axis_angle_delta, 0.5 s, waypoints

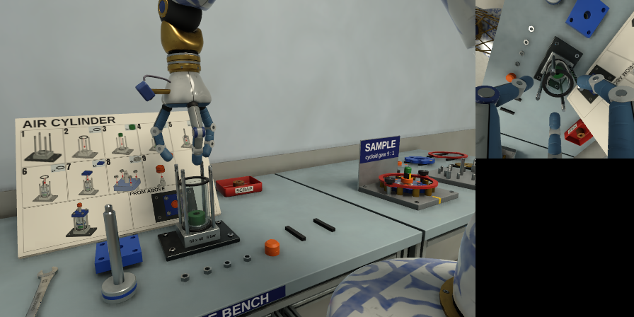R 506 160 1038, 0 0 -100, 100 -9 0, 70, tips 0 -42 146, 37 22 146, -38 22 146. Base. Camera 25 334 1126, 85 -49 -20, -51 -86 -4

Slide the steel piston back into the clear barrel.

position: -5.4 11.3 0.6; rotation: -0.44 0.90 0.00 0.1; gripper: 3.6; thumb: 0.0 1.7 0.0; index: -1.4 -0.8 0.0; middle: 1.4 -0.8 0.0
base: 0.0 0.0 0.0
